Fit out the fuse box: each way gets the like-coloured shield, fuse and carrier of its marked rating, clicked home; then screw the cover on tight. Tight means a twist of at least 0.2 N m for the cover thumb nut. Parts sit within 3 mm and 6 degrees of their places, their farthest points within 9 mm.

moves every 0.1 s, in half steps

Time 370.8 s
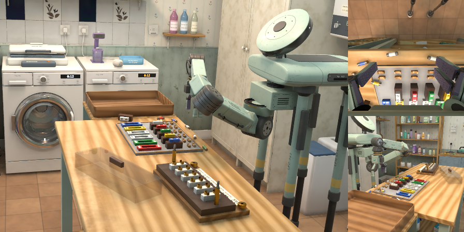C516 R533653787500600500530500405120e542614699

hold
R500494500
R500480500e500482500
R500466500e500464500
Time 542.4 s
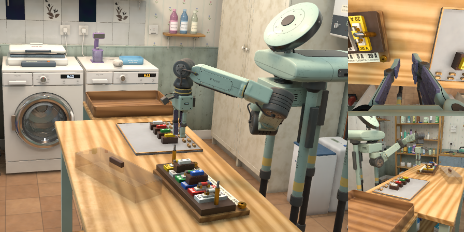C516 R516642687501600499465501593027e601603660

R477506620502502500500e434510503
R477508620502504500500e428506509
R477508620e425502516
R479510620502502502500e417512518
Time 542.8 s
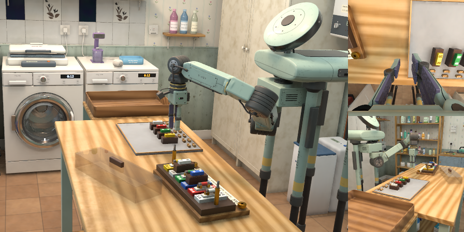C516 R512644712501600499466501594027e586603663

R479514618502502502500e418508524
R478524612502504500500e418508530
R481534598e418522526
R486542577e433530519
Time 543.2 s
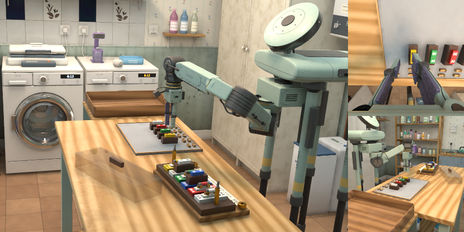C516 R508649734501600500468500595027e569606668

R491542543
R497532514
R500516502
hold
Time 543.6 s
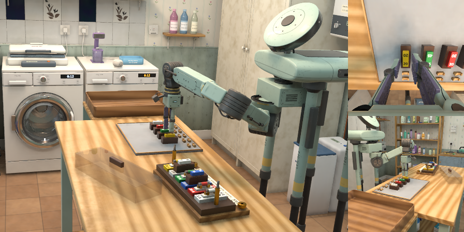C516 R507655738500600500468500595027e564609669

hold
R500498498500502500500
hold
hold
R502516500
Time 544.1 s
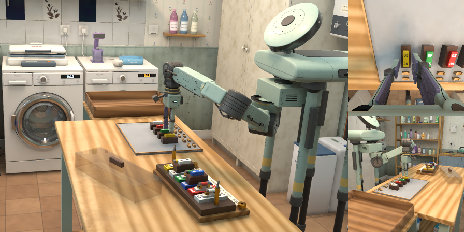C516 R507655737500600500469500595027e564609669

R502530500500498502500
R502534500
R500528500
R500516500
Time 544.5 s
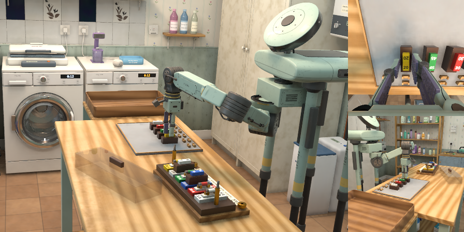C516 R507661737500600500468500595027e564611668

hold
R500500500
R500500500500500500481
hold
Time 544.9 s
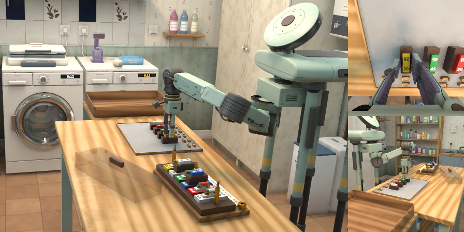C516 R507662737500600500468500595024e564611668

hold
hold
hold
hold
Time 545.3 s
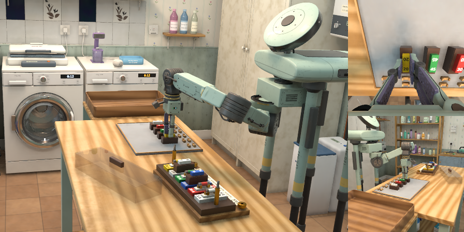C516 R507662737500600500468500595016e564611668

hold
hold
R500492500
R500480500
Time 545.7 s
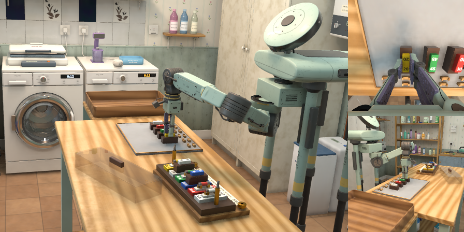C516 R507661737500600500468500595015e564611668

R501462486
R503446462
R505440433500498500500
R507442409500496500500
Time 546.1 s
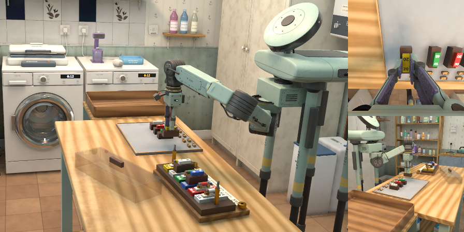C516 R508650728499600500467499594015e570609666

R508450397
R510458393500496498500
R510462391e548512476
R510466391498496500500
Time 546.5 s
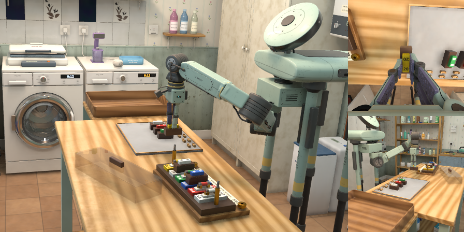C516 R510641706500600501465499594015e581610661

R508466389
R510466389498498500500e548486494
R510466387498498498500e548474500
R510468387498496500500e540478501
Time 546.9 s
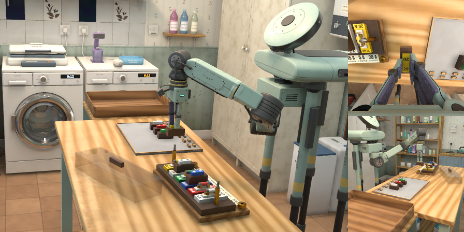C516 R512634683500600501463499593015e591608659

R508470389498496500500
R508476389498496500500
R509488385
R510504387498496500500
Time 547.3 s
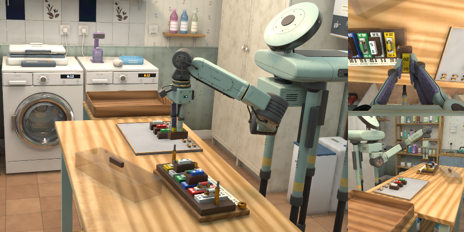C516 R514630660500600501461499592015e595608658

R509530403e520504497
R505556427e524508494
R501562460498498500500e519514493
R501552482e513522489
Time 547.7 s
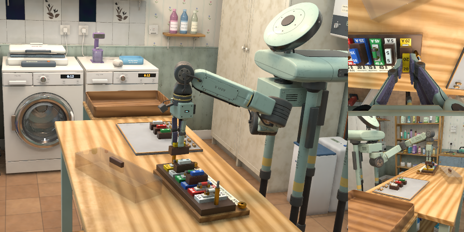C516 R515640647500600500459500591015e599610657

R500534496e510516493
hold
R500502502
hold
R500500500
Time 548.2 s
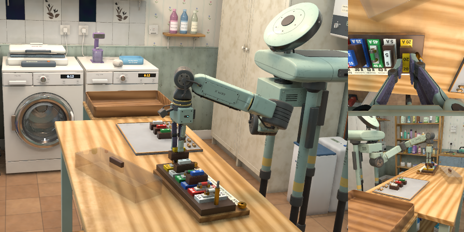C516 R515643647500600500459500591015e600612656

R500506500
R500516502
R500524502
R500526502
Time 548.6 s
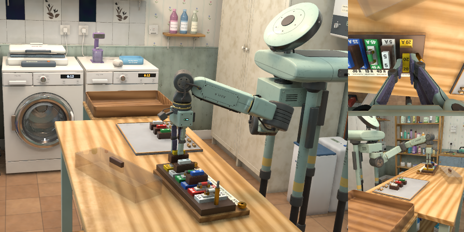C516 R515647647500600500459500591015e601613656

R500526500
R500526500
R500532500
R500536500
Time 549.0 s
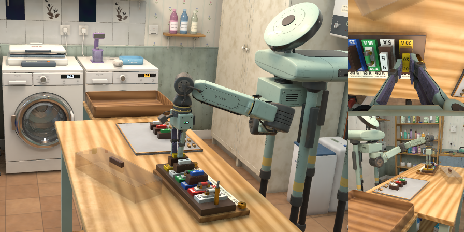C516 R516649647499600499459501591015e602615655

R500540498502500500500
hold
R500526500
R500518500
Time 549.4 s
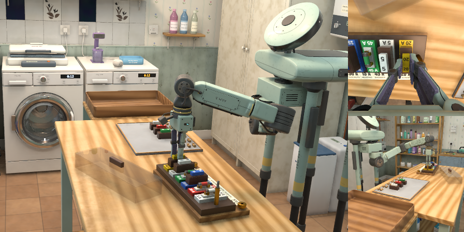C516 R516650647499600499459500591015e602616655

R500510500
R500504500
R500500500
R500498500
hold
R500498500502500498500
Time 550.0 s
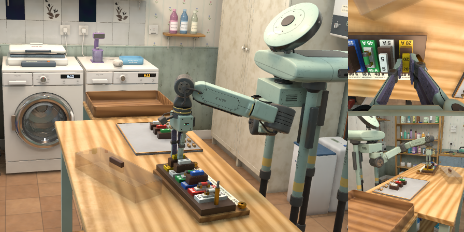C516 R515650647499600499459500591015e602615655

hold
hold
R500498500502500498510
R500498500502500498508
hold
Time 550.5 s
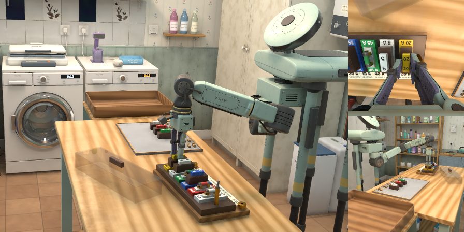C516 R516650647499600500459500591023e602615655

hold
R500494500500500500500
R500480500
R500456506
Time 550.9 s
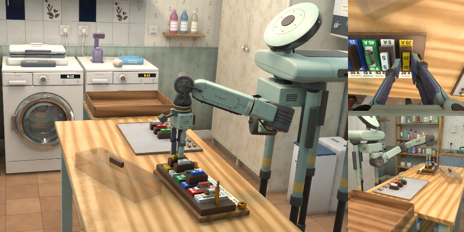C516 R515647647499600500459500591023e601614655

R497430520500502500500
R493422547
R492436575500502500500
R487458599500502500504
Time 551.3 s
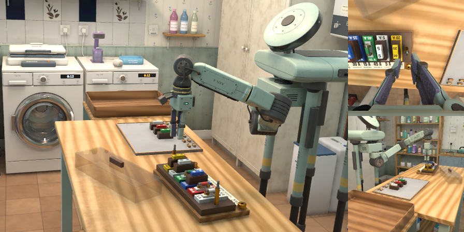C516 R514633658499600500460500592023e599607659

R486480611500504498500
R487498615
R487510617502504500500
R485516617
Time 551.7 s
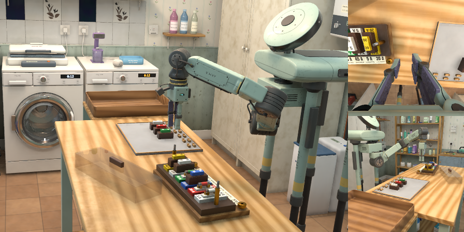C516 R511633682499600500463500593027e595603661

R487518615502502500500
R485520617502502500500
R485520615502504500500e451494516
R485520615e433514511
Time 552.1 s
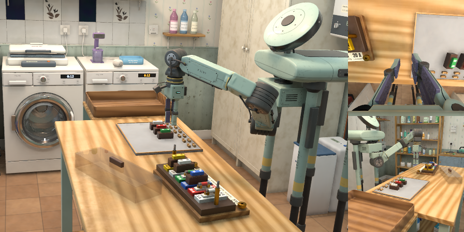C516 R508637705500600500465500594027e587600664

R485520615e427516515
R486522613500502500500e430506523
R486522613500504500500e422514528
R486524611e420516532
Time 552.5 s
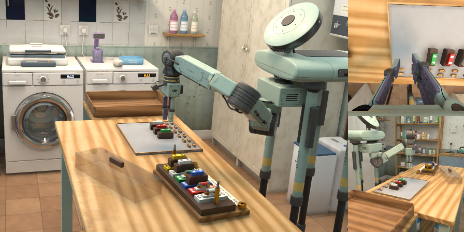C516 R505641729500600500466500594027e571602669

R486532613502504500500
R488538603e427516540
R489548595e424534536
R491550567502502500500e445536522
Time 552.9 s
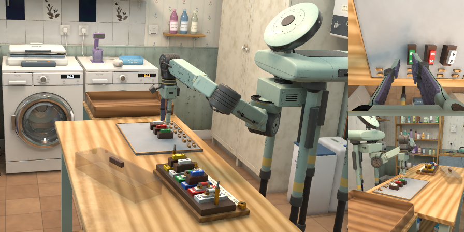C516 R503650750500600500468500595027e555606677

R497544534
R499530508
R500514500
hold
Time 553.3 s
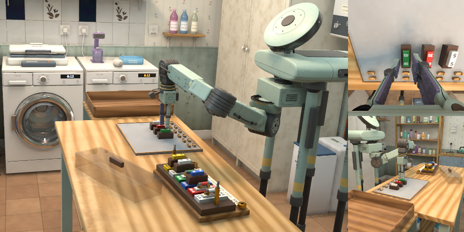C516 R502655752500600500468500595027e552610678

hold
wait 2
R500514498
R500528498
R500534500
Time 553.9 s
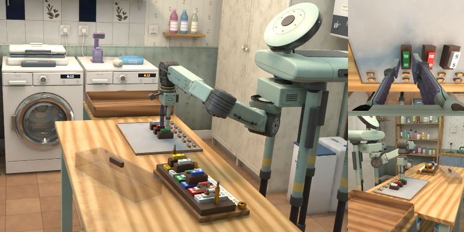C516 R502658752500600500468500595027e552611677

R500528500
R500516500500500502500
hold
hold
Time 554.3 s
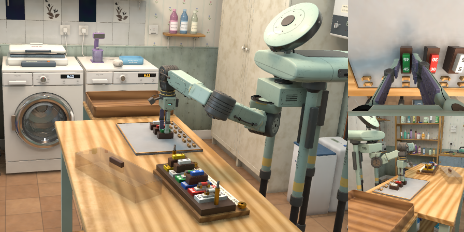C516 R502661752500600500468499595027e551612677

R500500500500500500481
hold
hold
hold
